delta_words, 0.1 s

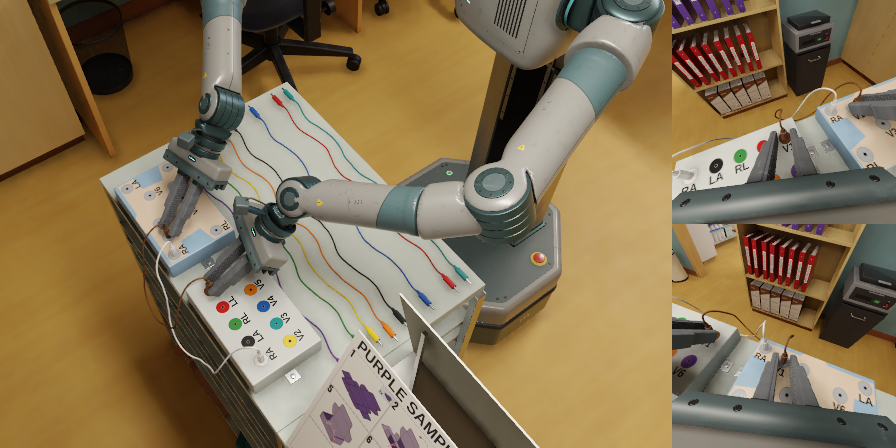R -328 1172 786, -44 71 -55, -78 0 62, 19. L -229 1173 658, -66 71 -26, -37 0 93, 22. Base. Camera 1241, 0 83 56, 100 0 0

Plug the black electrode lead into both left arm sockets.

R right 12 up 23 away 17 tipaway 2 ccw 2 L right 18 up 24 away 7 cw 2 tipright 3 B500500500
